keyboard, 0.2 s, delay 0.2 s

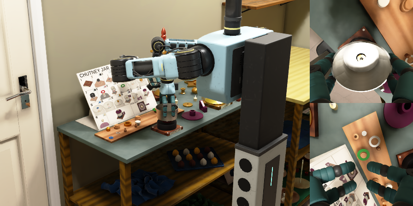R 10 758 2146, 0 100 0, 41 0 -91, 17, tips 19 -17 109, 19 16 109, -19 16 109, -19 -16 109. L 49 785 1942, 0 100 2, -14 -2 99, 91, tips 19 54 132, 19 -53 132, -19 -53 132, -19 54 132. Base. Camera 887, 0 36 93, 100 1 0

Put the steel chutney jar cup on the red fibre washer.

R> x1 L> f5 x15
